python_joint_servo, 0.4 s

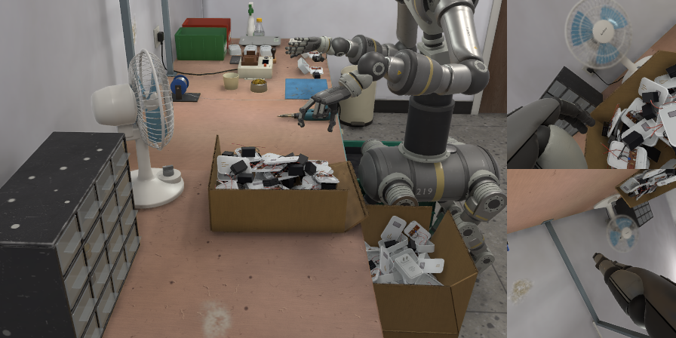R joints -3 18 -9 123 -28 -3 -67, 547 -189 982, 86 -36 36, 42 90 -13, 25, tips 47 87 62, 23 122 80, 4 129 86, -15 122 82, -33 103 72. L joints 10 60 19 90 51 -50 0, 569 600 974, 26 19 -95, -94 -15 -29, 68, tips 13 1 104, 20 -80 105, 5 -80 105, -8 -34 55, -18 -33 50. Torso joints 236. Camera 791 1845 1533, -4 -88 -48, -100 5 -1
right.servo_j([-0.055, 0.310, -0.149, 2.148, -0.481, -0.048, -1.167])
right.gripper.move(0.025)
right.move_thumb(0.047, 0.087, 0.062)
right.move_index(0.023, 0.122, 0.080)
right.move_middle(0.004, 0.129, 0.086)
right.move_ring(-0.015, 0.122, 0.082)
right.move_little(-0.033, 0.103, 0.072)
left.servo_j([0.179, 1.047, 0.334, 1.570, 0.889, -0.879, -0.001])
left.gripper.move(0.068)
left.move_thumb(0.013, 0.001, 0.104)
left.move_index(0.020, -0.080, 0.105)
left.move_middle(0.005, -0.080, 0.105)
left.move_ring(-0.008, -0.034, 0.055)
left.move_little(-0.018, -0.033, 0.050)
torso.move(0.236)

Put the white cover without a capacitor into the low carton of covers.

finish()
